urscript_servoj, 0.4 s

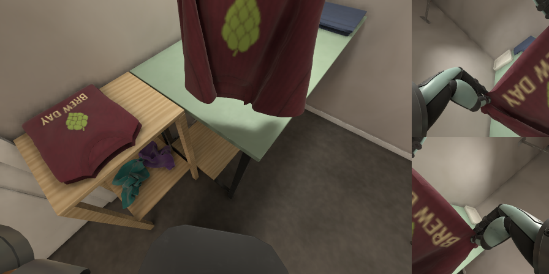R joints 127 61 -66 98 102 -101 93, 569 -97 452, 38 3 -93, 92 7 38, 0, tips 11 22 104, 17 33 102, 3 36 104. L joints 120 59 -56 98 101 -107 93, 569 101 450, 37 -3 -93, -92 9 -37, 0, tips 14 -25 103, 18 -36 103, 4 -34 104. Torso joints 175. Base. Camera 181 12 476, 52 11 -85, 15 -99 -3
servoj([2.2146, 1.0685, -1.1508, 1.7106, 1.7737, -1.7598, 1.6317]) # right
rq_move(255) # right
set_thumb([0.011, 0.022, 0.104]) # right
set_index([0.017, 0.033, 0.102]) # right
set_middle([0.003, 0.036, 0.104]) # right
servoj([2.0988, 1.0362, -0.9832, 1.7090, 1.7660, -1.8719, 1.6239]) # left
rq_move(255) # left
set_thumb([0.014, -0.025, 0.103]) # left
set_index([0.018, -0.036, 0.103]) # left
set_middle([0.004, -0.034, 0.104]) # left
set_torso([0.175])
set_base([0.000, 0.000, 0.0000])

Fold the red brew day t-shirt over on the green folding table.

servoj([2.2164, 1.0689, -1.1510, 1.7113, 1.7759, -1.7621, 1.6334]) # right
set_thumb([0.016, 0.052, 0.091]) # right
set_index([0.014, 0.020, 0.093]) # right
set_middle([0.005, 0.028, 0.098]) # right
servoj([2.0995, 1.0374, -0.9825, 1.7105, 1.7677, -1.8724, 1.6240]) # left
set_thumb([0.016, -0.053, 0.091]) # left
set_index([0.015, -0.019, 0.094]) # left
set_middle([0.004, -0.028, 0.099]) # left
set_base([0.000, 0.000, -0.0046])
